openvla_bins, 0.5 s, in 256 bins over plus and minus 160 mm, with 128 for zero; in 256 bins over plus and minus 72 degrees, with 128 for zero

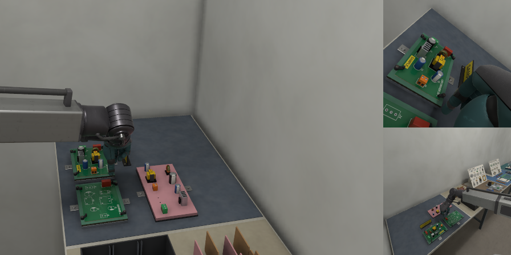R -229 114 1254, -9 90 44, -17 -44 88, 6, tips 15 29 122, 15 65 123, 6 37 87, -8 31 78, -18 32 70. Base. Camera 758, 8 -89 -45

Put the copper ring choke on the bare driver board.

192 117 159 123 192 159 0 128 126 129 128 130 129 129 128 128 128 128 129 128 128 128 128 128 128
